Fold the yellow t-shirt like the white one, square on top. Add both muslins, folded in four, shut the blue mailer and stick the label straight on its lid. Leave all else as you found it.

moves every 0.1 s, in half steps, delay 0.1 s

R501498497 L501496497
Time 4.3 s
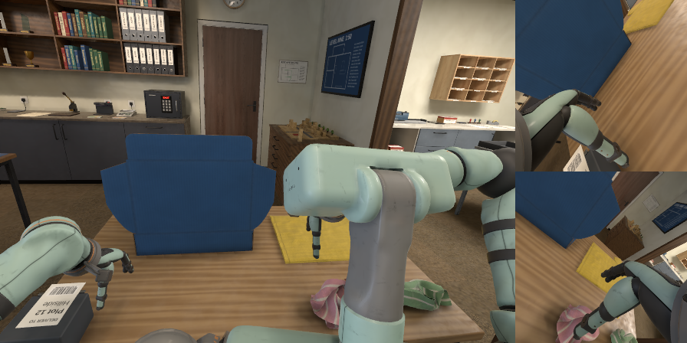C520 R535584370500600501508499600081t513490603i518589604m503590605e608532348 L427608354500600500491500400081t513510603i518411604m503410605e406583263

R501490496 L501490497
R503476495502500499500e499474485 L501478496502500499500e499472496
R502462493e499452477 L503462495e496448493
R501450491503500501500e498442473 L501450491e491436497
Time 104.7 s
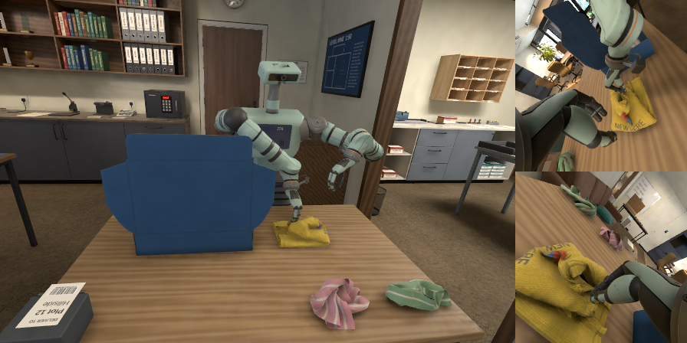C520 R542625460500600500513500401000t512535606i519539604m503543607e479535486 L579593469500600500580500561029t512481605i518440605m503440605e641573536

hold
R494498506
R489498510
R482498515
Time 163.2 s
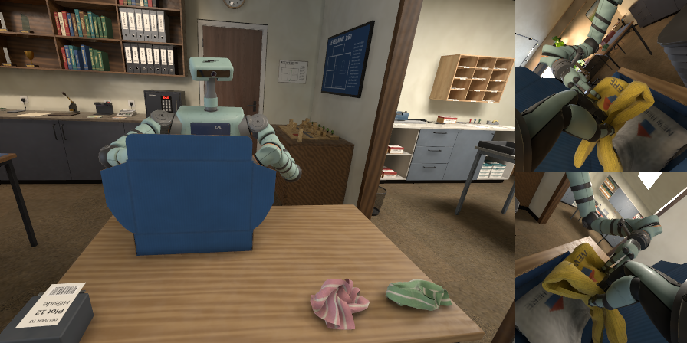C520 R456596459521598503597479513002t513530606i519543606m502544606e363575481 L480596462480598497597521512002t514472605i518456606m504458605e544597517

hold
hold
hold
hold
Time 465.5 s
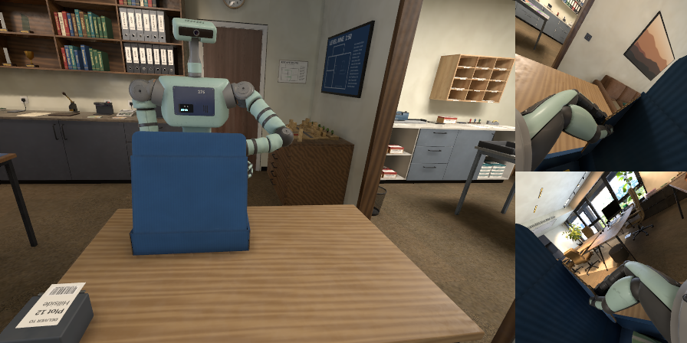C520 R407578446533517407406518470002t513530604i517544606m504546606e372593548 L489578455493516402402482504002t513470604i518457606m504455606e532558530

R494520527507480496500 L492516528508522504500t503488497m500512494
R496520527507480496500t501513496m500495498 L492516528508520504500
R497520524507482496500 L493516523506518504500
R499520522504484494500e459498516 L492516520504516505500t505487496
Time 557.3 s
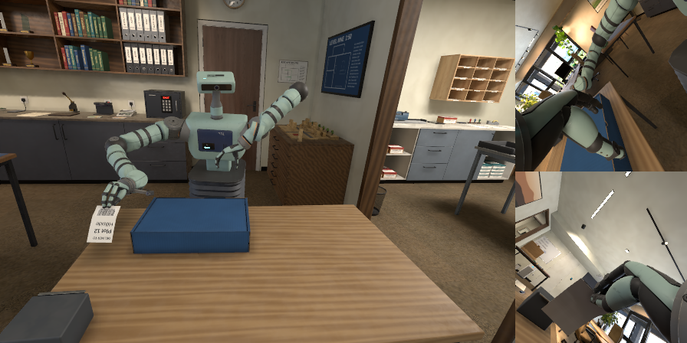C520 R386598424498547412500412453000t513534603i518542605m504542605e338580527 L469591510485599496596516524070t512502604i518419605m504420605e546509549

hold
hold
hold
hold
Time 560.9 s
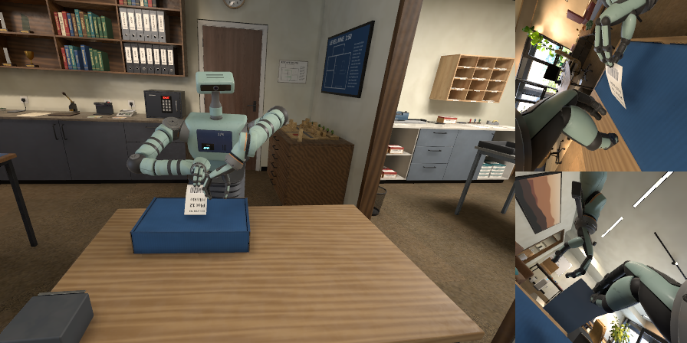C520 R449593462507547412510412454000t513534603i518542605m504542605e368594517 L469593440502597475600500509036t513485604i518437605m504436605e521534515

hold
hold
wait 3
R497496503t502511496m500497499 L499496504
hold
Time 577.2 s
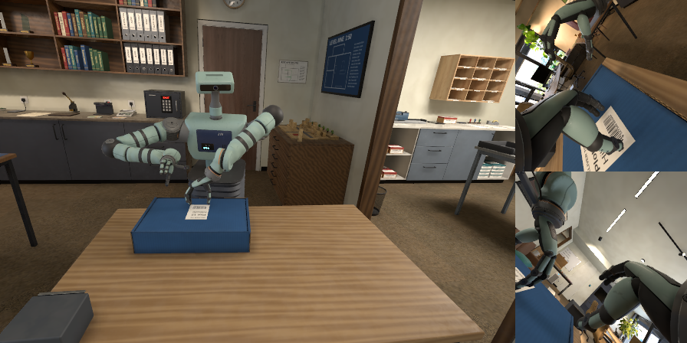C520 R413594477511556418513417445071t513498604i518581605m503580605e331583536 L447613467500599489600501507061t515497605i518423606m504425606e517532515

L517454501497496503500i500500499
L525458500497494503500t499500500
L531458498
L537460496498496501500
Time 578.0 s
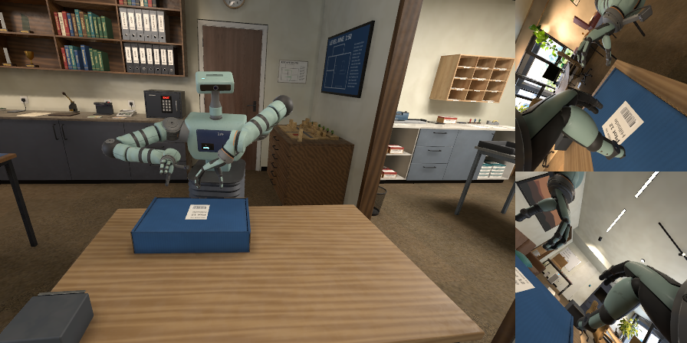C520 R413594477511556418513417445071t513498604i518581605m503580605e331583536 L459595465497599485599505512070t513502605i518419605m503419606e528523523

L566474491498496501500
L572478489496496501500
L573482486496496501500
L562488490
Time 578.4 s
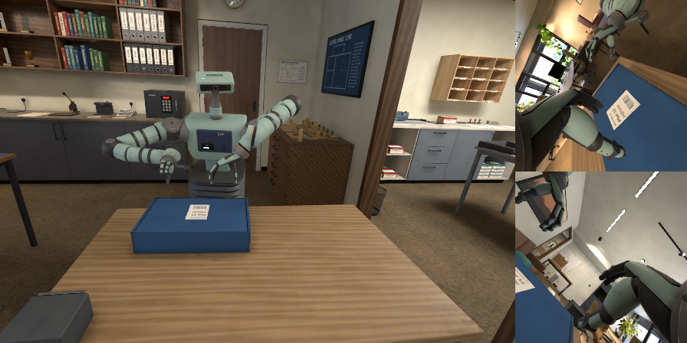C520 R413594477511556418513417445071t513498604i518581605m503580605e331583536 L474589463496598483599506515070t513502605i518419605m503419606e538523528

L544492494501498502500
L522496497500498500500
L506496500
hold
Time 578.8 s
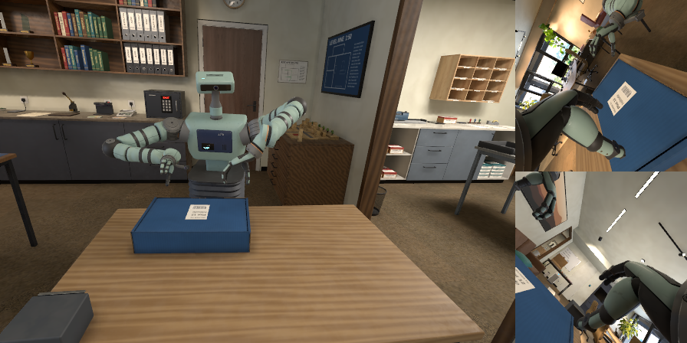C520 R413594477511556418513417445071t513498604i518581605m503580605e331583536 L484588461496598482598508517070t513502605i518419605m504419606e543525531

hold
L501496502
R501486504e501528516 L501486504498500501500e499498498
R501470504498498501500e506550538 L499470504e501488502
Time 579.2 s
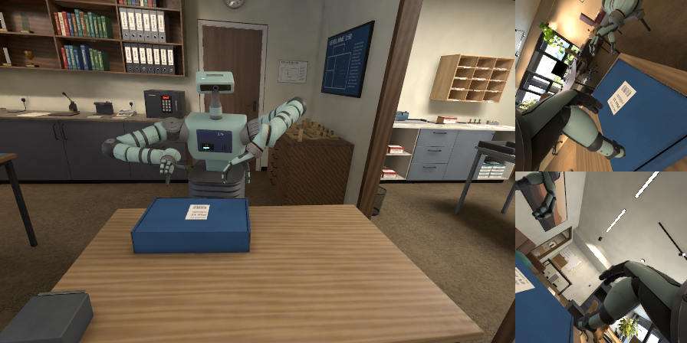C520 R413594477511556418513417445071t513498604i518581605m503580605e331583536 L484588460496598482598507517070t513502605i518419605m504419606e543525531

R500456506e514550548 L498454507e499476503
R500448506e523544549 L500446506e497470503
R499446504e530532545 L499446504e494470502
R501452502e530518539 L501452502e494470500
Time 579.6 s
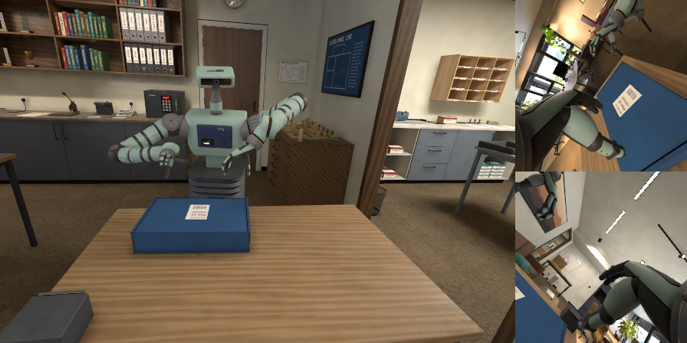C520 R413585478511555418514417446071t513498604i518581605m503580605e333593545 L484579461496598481598507517070t513502605i518419605m504419606e544519533

R500460500e528508535 L500460500e494472500
R500462500e530504532 L500460500e494472500
R501462502e531502530 L500462500e494472500
R501464502e533502529 L501464502e494474500
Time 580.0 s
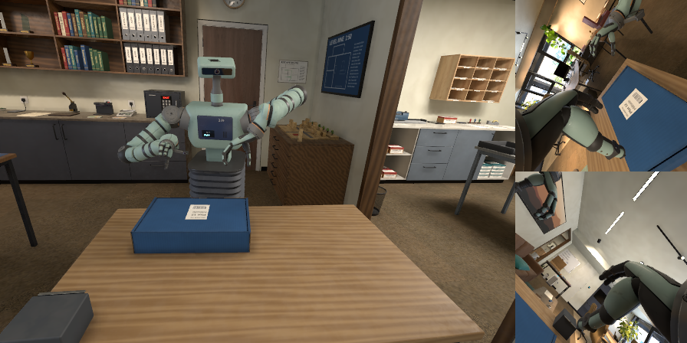C520 R413576478511555417514417446071t513498604i518581605m503580605e339596553 L484569461496598482598507517070t513502605i518419605m503419606e543512534

R501464502e538504532 L499464503e493476498
R501466502e545508536 L500466500e495478497
R501474502500500500500e551508540 L500472500e494482496
R500488500e552518536 Le498496494
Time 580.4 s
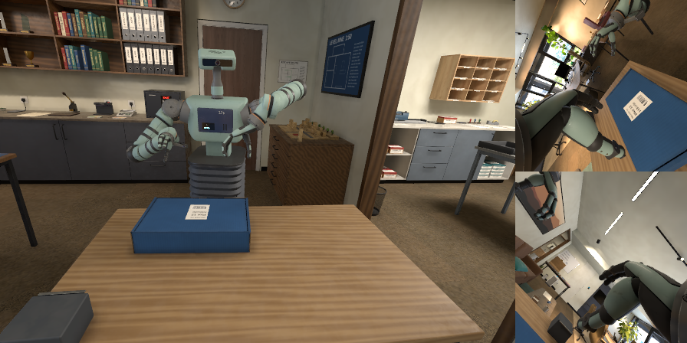C520 R413568478511555417514417446071t513498604i518581605m503580605e347597561 L484561461496598482598507517070t513502605i518419605m503419606e542506534

Re536520520 L499498503
hold
hold
L499494503500500500500
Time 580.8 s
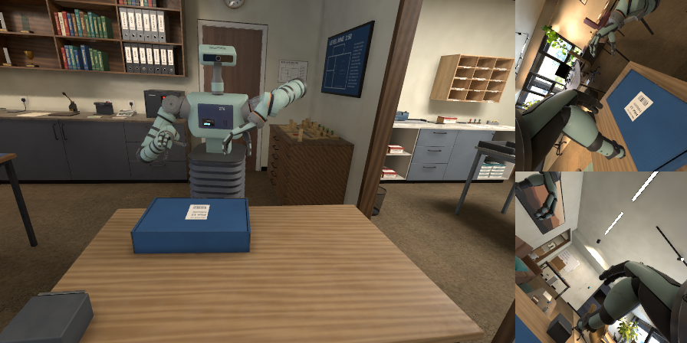C520 R413567478511556418514417446071t513498604i518581605m503580605e355600566 L484561461496598482598507517070t513502605i518419605m503419606e542505534

L499494504
hold
hold
R501496502502500499500
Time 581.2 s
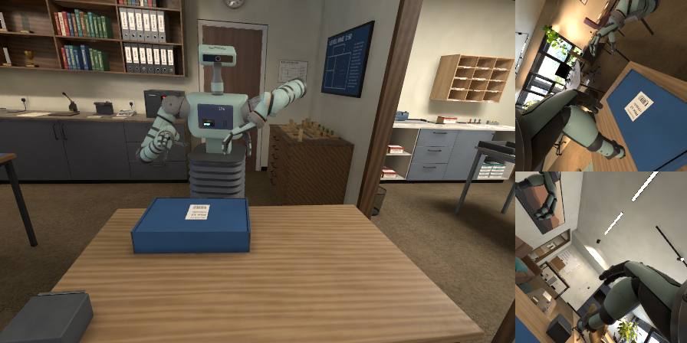C520 R413567477511555417513417446071t513498604i518581605m503580605e355600566 L484560461496598482598507517070t513502605i518419605m504419606e542505534

hold
hold
R499496503
hold
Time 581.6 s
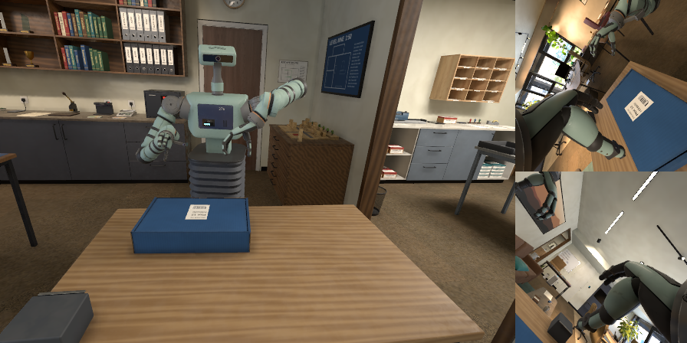C520 R413567477511556418513417445071t513498604i518581605m503580605e355600566 L484560460496598482598507517070t513502605i518419605m503419606e542505534

hold
hold
hold
hold
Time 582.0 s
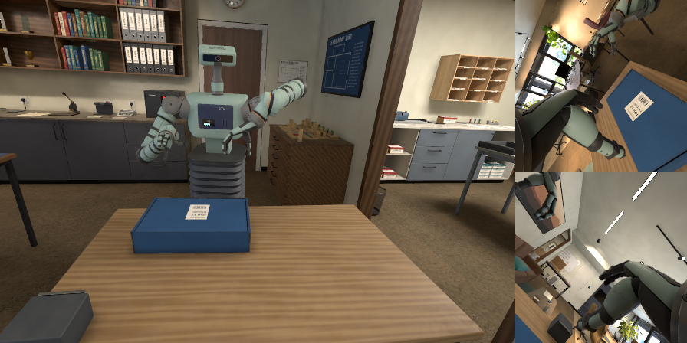C520 R413567477511556418513417445071t513498604i518581605m503580605e355600566 L484560461496598482598507517070t513502605i518419605m504419606e542505534

hold
hold
hold
hold
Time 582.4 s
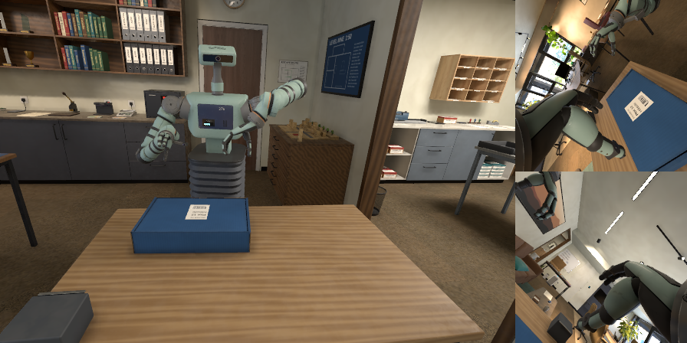C520 R413567477511556418513417445071t513498604i518581605m503580605e355600566 L484560461496598482598507517070t513502605i518419605m503419606e542505534

done
